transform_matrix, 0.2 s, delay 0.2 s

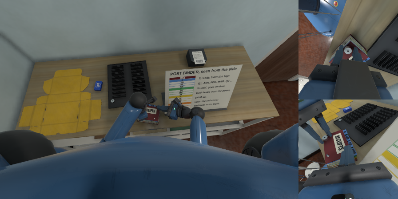R 375 -62 89, 33 81 -49, 93 -38 0, 0. L 325 47 89, -1 0 -100, 92 39 -1, 32. Base. Head 0 66. Camera 89 0 854, 41 0 -91, 0 -100 0
right matrix: 0.182 0.925 0.332 0.375 0.452 -0.379 0.808 -0.062 0.873 0.003 -0.487 0.089; gripper: 0.000
left matrix: -0.388 0.922 -0.005 0.325 0.922 0.388 -0.001 0.047 0.001 -0.005 -1.000 0.089; gripper: 0.032
base: 0.000 0.000 0.000
head: 0.000 1.151

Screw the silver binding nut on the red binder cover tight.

right matrix: 0.189 0.926 0.328 0.374 0.459 -0.378 0.804 -0.062 0.868 -0.002 -0.496 0.085
left matrix: -0.374 0.927 -0.005 0.325 0.928 0.374 -0.001 0.047 0.001 -0.005 -1.000 0.089; gripper: 0.000
